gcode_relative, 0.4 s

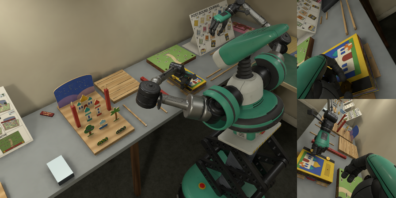R 482 -290 260, 5 24 -97, 23 94 25, 36, tips 15 22 125, 23 73 125, 6 72 125, -10 40 66, -21 39 59. L 428 9 33, 0 0 -100, -21 98 0, 10, tips 17 -29 107, 17 -65 108, 6 -44 74, -10 -40 66, -22 -39 59. Base. Camera -288 914 992, 56 -47 -68, -65 -76 0

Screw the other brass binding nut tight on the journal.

T1 G91 G1 X0.0 Y0.0 Z0.0 A0.0 B0.0 C0.0 S36.2
T2 G91 G1 X-1.6 Y-0.8 Z-0.9 A0.2 B0.0 C-40.4 S0.0
T2 M100 (thumb) 0.6 -5.4 -2.7
T2 M100 (index) 1.4 7.6 -3.3
T2 M100 (middle) 0.4 0.0 -2.9
T2 M100 (ring) 0.0 -0.1 -3.0
T2 M100 (little) 1.0 -0.4 -1.6
